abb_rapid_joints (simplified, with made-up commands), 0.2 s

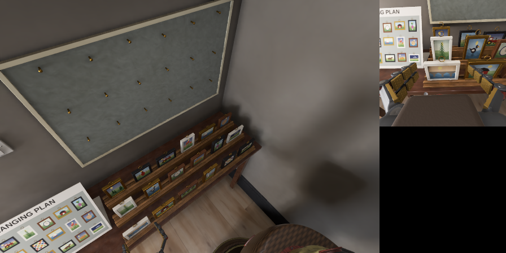R joints -60 35 63 79 62 -73 -4, 504 356 105, 97 -1 -26, -1 -100 1, 132. Torso joints 246. Base. Camera 257 293 1037, 49 -39 -78, -62 -79 1
MoveAbsJ [-60.2,34.7,63.2,78.6,61.8,-73.4,-3.5], v10, fine, tool0;
g_MoveTo 132.0;
Set_torso [246.1];
Set_base [0.0,0.0,0.0];

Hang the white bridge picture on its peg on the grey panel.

MoveAbsJ [-58.6,37.3,62.7,76.2,60.4,-73.1,-3.8], v100, fine, tool0;
Set_base [0.2,-0.2,0.0];
